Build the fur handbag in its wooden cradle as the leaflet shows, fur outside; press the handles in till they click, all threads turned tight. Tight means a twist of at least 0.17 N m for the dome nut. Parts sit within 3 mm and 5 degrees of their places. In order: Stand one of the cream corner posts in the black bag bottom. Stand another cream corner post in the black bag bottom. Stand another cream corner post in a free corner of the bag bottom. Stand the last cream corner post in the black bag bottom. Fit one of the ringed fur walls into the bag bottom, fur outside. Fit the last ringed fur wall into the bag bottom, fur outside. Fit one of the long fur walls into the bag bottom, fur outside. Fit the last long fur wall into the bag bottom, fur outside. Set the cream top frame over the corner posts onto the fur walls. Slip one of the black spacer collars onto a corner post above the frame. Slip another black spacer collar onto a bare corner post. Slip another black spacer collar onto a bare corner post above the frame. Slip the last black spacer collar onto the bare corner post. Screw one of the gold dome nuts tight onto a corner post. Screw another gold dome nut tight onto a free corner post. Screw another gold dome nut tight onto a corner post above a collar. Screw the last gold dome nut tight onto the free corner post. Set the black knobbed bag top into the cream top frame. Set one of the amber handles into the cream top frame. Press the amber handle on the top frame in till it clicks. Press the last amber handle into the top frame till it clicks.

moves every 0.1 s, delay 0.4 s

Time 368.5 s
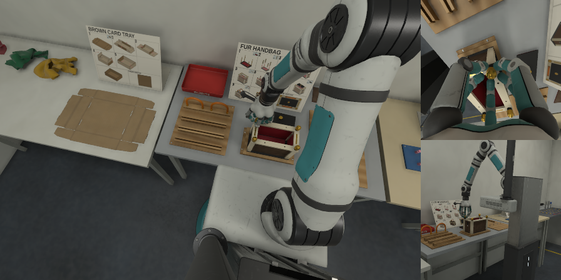C566 R554695361500600500599500513027t500478646i521493647m513517646r487517646l479493646e552544310

R501499499500448500500
R501499499500448500500
R501499498500448500500
R500500498500448500500
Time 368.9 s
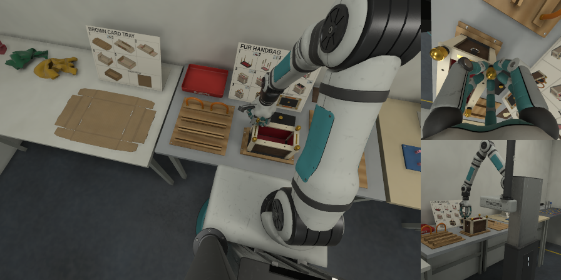C566 R554695361500600500560500580027t500478646i521493647m513517646r487517646l479493646e552544310

R500499499500448500500
R501499499500448500500
R501499499500448500500
R501499499500448500500
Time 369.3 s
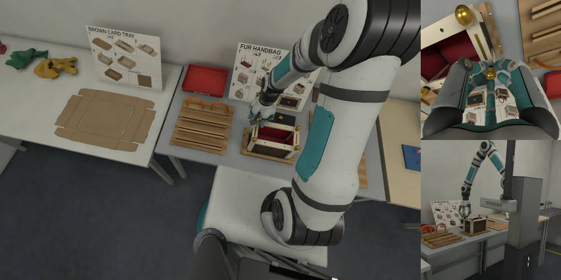C566 R554695361500600500486500599027t500478646i521493647m513517646r487517646l479493646e552544310

R501499499500448500500
R501499499500449500500
R501499498500449500500
R500499498500448500500
